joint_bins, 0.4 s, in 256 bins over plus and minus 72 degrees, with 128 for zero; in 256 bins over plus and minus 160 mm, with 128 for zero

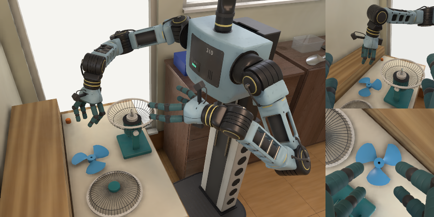R joints 71 34 -70 95 65 -86 111, 555 -109 237, 28 11 -95, 56 -83 7, 38, tips 18 -27 131, 19 27 131, -19 27 131, -19 -27 131. L joints -13 36 30 144 -71 68 -128, 361 158 425, 39 -91 -15, -92 -39 -4, 112, tips 19 66 131, 19 -66 131, -19 -66 131, -19 66 131. Torso joints 765. Base. Camera 692 728 883, -39 -71 -59, -88 47 2

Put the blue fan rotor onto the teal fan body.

115 119 124 105 123 145 117 88 128 128 128 128 128 128 128 128 128 128 128 128 128 128 128 128 128 128 128 255 128 128 128 128 128 128 128 128 128 128 128 128 128 128 128 128
